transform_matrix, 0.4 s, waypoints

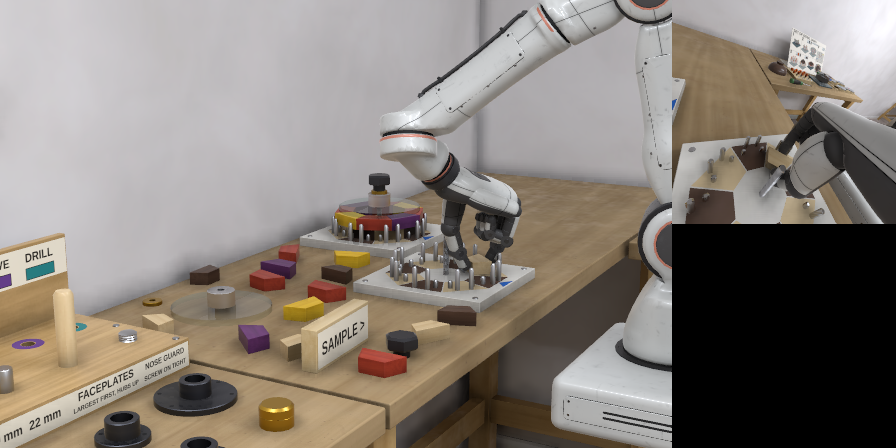R 413 -88 47, 8 -25 -97, -63 -77 14, 18, tips 21 36 176, 23 87 177, 9 64 89, -14 61 80, -31 59 72. Base. Camera -291 1505 503, 52 -83 -22, -85 -53 -1
matrix: 0.775 -0.627 0.083 0.413 -0.594 -0.766 -0.245 -0.088 0.217 0.141 -0.966 0.047; gripper: 0.018; thumb: 0.021 0.036 0.176; index: 0.023 0.087 0.177; middle: 0.009 0.064 0.089; ring: -0.014 0.061 0.080; little: -0.031 0.059 0.072
base: 0.000 0.000 0.000

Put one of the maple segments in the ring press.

matrix: 0.773 -0.629 0.082 0.412 -0.596 -0.765 -0.246 -0.087 0.218 0.141 -0.966 0.047; gripper: 0.024; thumb: 0.021 0.033 0.176; index: 0.021 0.101 0.178; middle: 0.009 0.063 0.091; ring: -0.014 0.060 0.082; little: -0.031 0.058 0.074
